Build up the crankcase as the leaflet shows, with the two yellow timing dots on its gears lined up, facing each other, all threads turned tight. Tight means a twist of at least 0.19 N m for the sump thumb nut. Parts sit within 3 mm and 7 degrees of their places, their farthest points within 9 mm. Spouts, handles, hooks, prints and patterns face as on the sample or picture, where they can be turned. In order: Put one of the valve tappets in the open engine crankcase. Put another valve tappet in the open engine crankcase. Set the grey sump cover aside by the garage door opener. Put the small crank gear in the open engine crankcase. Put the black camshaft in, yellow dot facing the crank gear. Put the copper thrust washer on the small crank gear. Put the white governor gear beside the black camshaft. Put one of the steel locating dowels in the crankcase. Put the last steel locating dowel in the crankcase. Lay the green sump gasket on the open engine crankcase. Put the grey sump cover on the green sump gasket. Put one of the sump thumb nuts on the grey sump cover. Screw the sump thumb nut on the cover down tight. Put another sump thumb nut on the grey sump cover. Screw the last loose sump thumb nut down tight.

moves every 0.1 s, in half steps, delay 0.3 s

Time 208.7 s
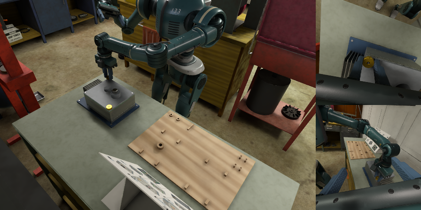C544 R443615527540525412422459453110e450659614 L436675485500600499566499425026e498614443

L496496500500610502500
L496496500500602502500
L496496500500566502500
hold
L496496500500504502500
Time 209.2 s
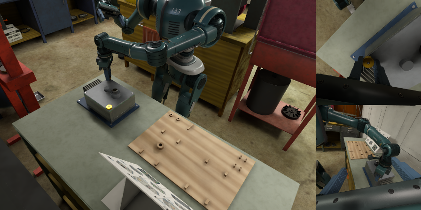C544 R443615527540525412422459453110e450659614 L436675485500600499473499404026e498613443

hold
L496496500500500502510
L496496500500498502509
L498496500
hold
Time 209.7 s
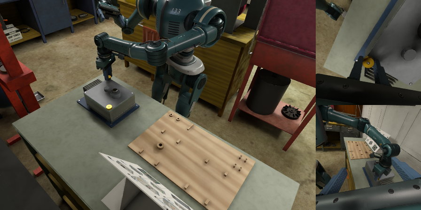C544 R443615527540525412422459453110e450659614 L435675485500600499462499408028e498613443

L500500500500492500500
L500500500500456500500
L500500500500416500500e502514500
L502502500500394500500
L502502500502390500500
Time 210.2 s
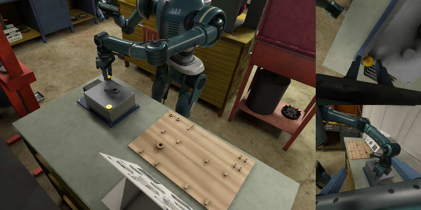C544 R443615527540525412422459453110e450659614 L435674485499600499475499403035e498612443

L500500500502390500500
L500500500500390500500
L500500502500390500500
L500500502500390500500
L500500500500390500500
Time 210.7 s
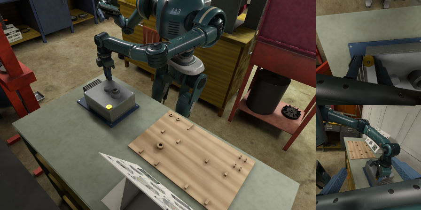C544 R443615527540525412422459453110e450659614 L435674485500600499567499426035e498615443

L500500498500390500500
L500500500500390500500
L500500500502390500500
L500500500502390500500
L500500498500388500500
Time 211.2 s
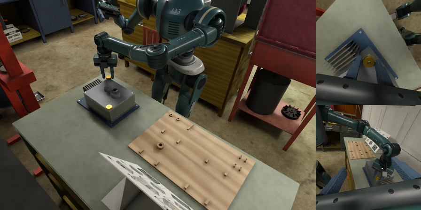C544 R443615527540525412422459453110e450659614 L435674485500600498599500516035e498617444

L500502500498390500500e501518504
L500502502500390500500
L500500500500390500500
L500498498500390500500
L502500500500390500500
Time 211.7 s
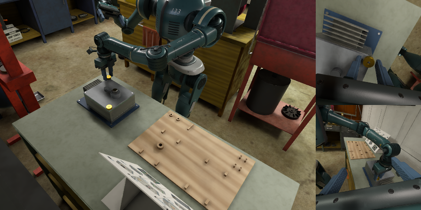C544 R443615527540525412422459453110e450659614 L435675486500600499539501592035e499620444

L502502500500390500500
L500500500500390500500
L500500500500390500500
L500502500500390500500
L500500500500390500500
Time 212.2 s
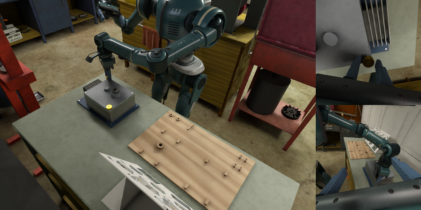C544 R443615527540525412422459453110e450659614 L435674485499600499443501582035e499623445

L500500500500390500500e501520508
L500502500500398500500
L500502500500434500500
L500500500500474500500
hold
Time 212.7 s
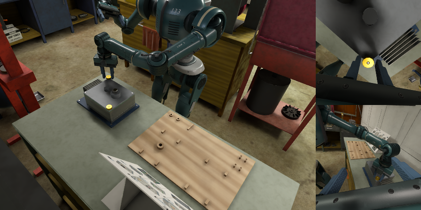C544 R443615527540525412422459453110e450659614 L435674485499600499400499497035e500627446

L500500500500500500488
hold
hold
hold
L500500500500508500500
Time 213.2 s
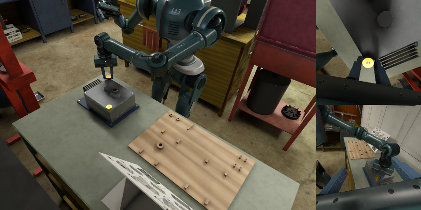C544 R443615527540525412422459453110e450659614 L435674485499600499401499486026e500628446

L500500500500546500496
L500498500500586500500
L500498500500606500500
L500498500500610500500
L500498500500610500500
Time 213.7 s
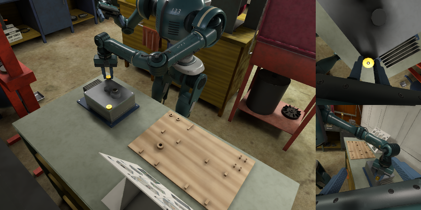C544 R443615527540525412422459453110e450659614 L435675485500600499402500518026e500626446

L500498500500610500500
L500498500500610500500
L500498500500610500500
L500498500500610502500
L500498500500610502500
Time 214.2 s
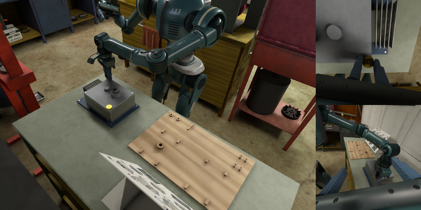C544 R443615527540525412422459453110e450659614 L435675485500600499462501592026e499622444

L500496500500610500500
L500496500498610500500
L498496500498610500500
L498496500500610500500
L498496500500612500500
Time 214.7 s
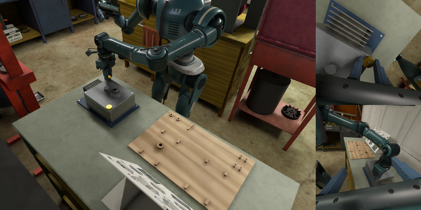C544 R443615527540525412422459453110e450659614 L435675486500600499558501582026e499619444

L498496498500612502500
L498496498500610502500
L498496500500610500500
L498496500498610502500
L498496500500610502500
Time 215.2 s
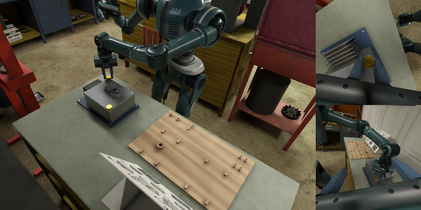C544 R443615527540525412422459453110e450659614 L435675486500600499600500495026e499616443

L498496500500610500500
L496496500500610500500
L496494500500610502500
L496494500500610502500
L496494500500610502500
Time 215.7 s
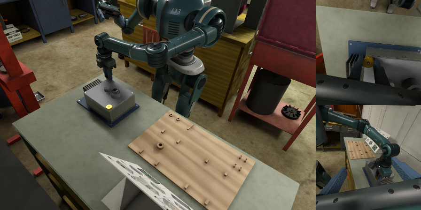C544 R443615527540525412422459453110e450659614 L436675485500600499549499413026e498614443

L496494500500604502500
L496494500500566502500
hold
L496494500500504502500
hold
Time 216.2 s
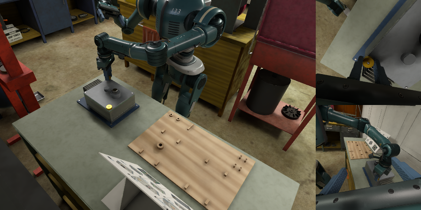C544 R443615527540525412422459453110e450659614 L436675485500600499464499407026e498613443

hold
L496494500500498502510
L496494500500498502509
hold
hold
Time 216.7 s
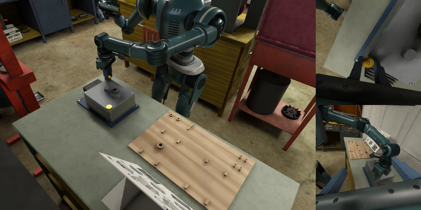C544 R443615527540525412422459453110e450659614 L436675485500600499462499408026e498613443

L502502502500492500500
L502502500500456500500
L500500500500418500500
L500500500500398500500e502512500
L500500500500394500500
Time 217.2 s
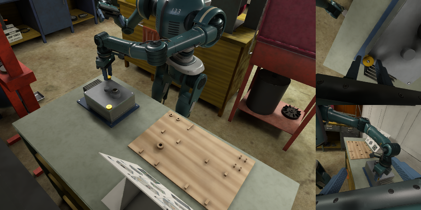C544 R443615527540525412422459453110e450659614 L435674485499600499475499403035e498612443

L500500500502392500500
L500500500502392500500
L500502500500392500500
L500500500500392500500
L500500500500392500500
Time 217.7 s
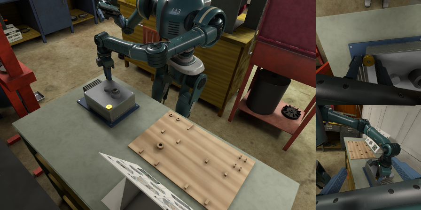C544 R443615527540525412422459453110e450659614 L435674485499600499565500424035e498615443

L500500500500392500500
L500500500500394500500
L500500500502394500500
L500500500502392500500e502514500
L502500500500392500500
